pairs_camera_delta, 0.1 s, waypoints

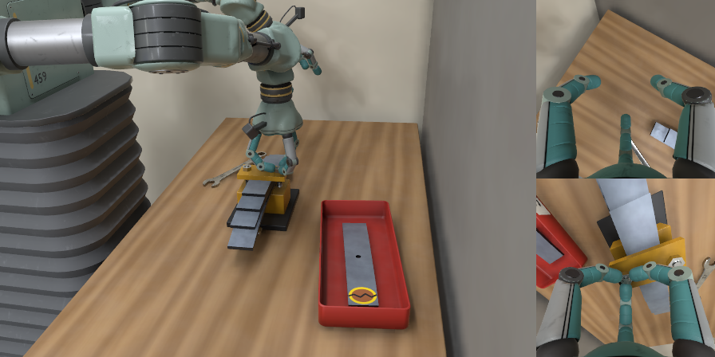R 23 -15 1030, 5 90 44, -44 -37 82, 13, tips 0 -14 132, 14 6 132, -12 7 132. L 85 -257 1271, 64 63 44, 60 -5 -80, 80, tips 0 48 147, 41 -24 147, -41 -24 147. Base. Camera 1368, -4 -90 -44

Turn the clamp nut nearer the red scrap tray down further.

R: position x=-1 y=+0 z=+1 rotation rx=+0.1 ry=+0.3 rz=+0.1 grip=+3 thumb thumb_x=+0 thumb_y=-2 thumb_z=+0 index index_x=+2 index_y=+1 index_z=+0 middle middle_x=-2 middle_y=+1 middle_z=+0 | L: position x=+0 y=+0 z=+1 rotation rx=-0.2 ry=+0.0 rz=-0.1 grip=+1 thumb thumb_x=+0 thumb_y=+0 thumb_z=+0 index index_x=+0 index_y=+0 index_z=+0 middle middle_x=+0 middle_y=+0 middle_z=+0 | base forward=+0 left=+0 turn_left=+0.0
